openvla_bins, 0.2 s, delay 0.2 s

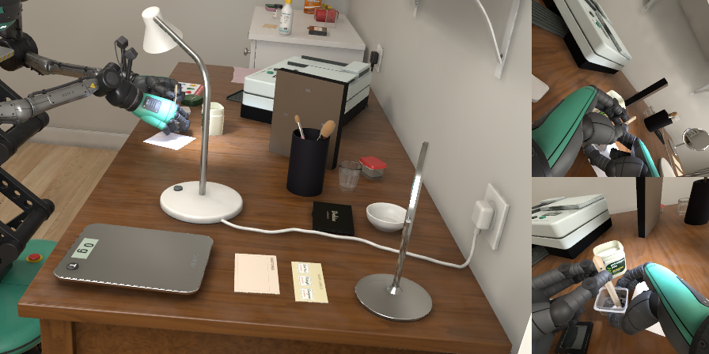R -235 -136 1509, 16 38 91, 95 18 -25, 32, tips 15 21 124, 24 68 125, 6 69 125, -10 43 56, -22 42 51. L -233 -209 1491, 52 41 -75, -83 5 -55, 0, tips 14 -42 124, 24 -54 125, 6 -54 125, -11 -43 56, -22 -42 51. Base. Camera 529, 9 -91 -41

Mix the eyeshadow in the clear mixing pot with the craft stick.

128 128 128 128 128 128 46 128 128 128 128 128 128 128 128 128 128 128 128 128 128 128 128 129 127 122 129 124 0 128 128 128 128 128 128 128 128 128 128 128 128 128 128 128 128 128 128
